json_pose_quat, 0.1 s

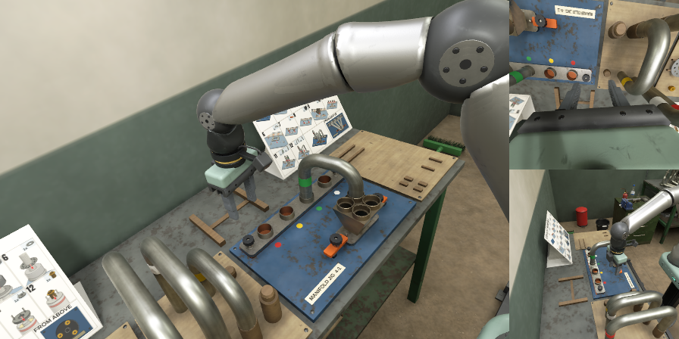R 577 128 226, 0 0 -100, -20 98 0, 53. Base. Camera 138 387 675, 67 -47 -58, -66 -73 -16
{"arm": {"position": [0.577, 0.128, 0.226], "rotation": [0.000, -0.099, 0.995, 0.001], "gripper": 0.053}, "base": [0.000, 0.000, 0.000]}

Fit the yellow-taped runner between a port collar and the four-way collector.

{"arm": {"position": [0.578, 0.127, 0.225], "rotation": [0.000, -0.099, 0.995, 0.002]}, "base": [0.000, 0.012, 0.000]}
